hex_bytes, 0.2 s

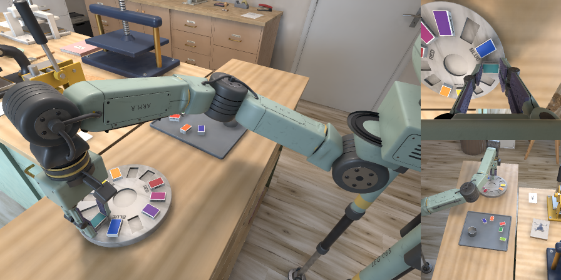R -207 422 248, 0 100 0, -48 0 -88, 33. Base. Camera 466, 4 64 76, 100 -5 0

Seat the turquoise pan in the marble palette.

8007FD829800800800BEB800800800
